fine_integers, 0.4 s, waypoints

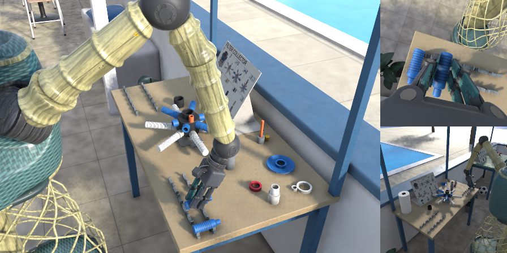R 454 -506 881, -44 12 -89, 27 96 0, 27. Base. Camera -62 -1192 1775, 48 67 -57, 80 -60 -2
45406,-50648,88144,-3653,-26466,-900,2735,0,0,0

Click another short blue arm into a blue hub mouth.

49148,-35440,91112,-3640,-26423,-884,38,-4,0,0
